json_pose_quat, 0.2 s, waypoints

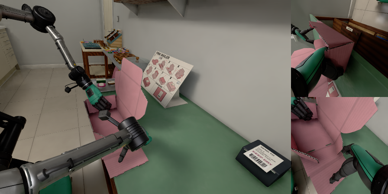R 514 -220 36, -17 18 -97, 80 60 -3, 96, tips 15 -12 123, 21 106 124, 4 106 126, -12 107 121, -28 105 102. L 490 109 27, 70 14 -70, 8 96 26, 34, tips 12 -28 122, 21 -75 125, 2 -78 125, -13 -73 121, -27 -77 109. Base. Camera 375 -544 457, 43 76 -49, 89 -44 9
{"right": {"position": [0.514, -0.220, 0.036], "rotation": [0.119, -0.443, -0.887, -0.042], "gripper": 0.096, "thumb": [0.015, -0.012, 0.123], "index": [0.021, 0.106, 0.124], "middle": [0.004, 0.106, 0.126], "ring": [-0.012, 0.107, 0.121], "little": [-0.028, 0.105, 0.102]}, "left": {"position": [0.490, 0.109, 0.027], "rotation": [0.371, 0.085, 0.918, 0.108], "gripper": 0.034, "thumb": [0.012, -0.028, 0.122], "index": [0.021, -0.075, 0.125], "middle": [0.002, -0.078, 0.125], "ring": [-0.013, -0.073, 0.121], "little": [-0.027, -0.077, 0.109]}, "base": [0.000, 0.000, 0.000]}

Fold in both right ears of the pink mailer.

{"right": {"position": [0.484, -0.207, 0.036], "rotation": [0.121, -0.438, -0.889, -0.051], "thumb": [0.016, -0.012, 0.123], "ring": [-0.012, 0.108, 0.121]}, "left": {"position": [0.491, 0.111, 0.022], "rotation": [0.370, 0.086, 0.919, 0.111], "gripper": 0.019, "thumb": [0.015, -0.048, 0.116], "index": [0.021, -0.064, 0.124], "middle": [0.003, -0.069, 0.123]}}
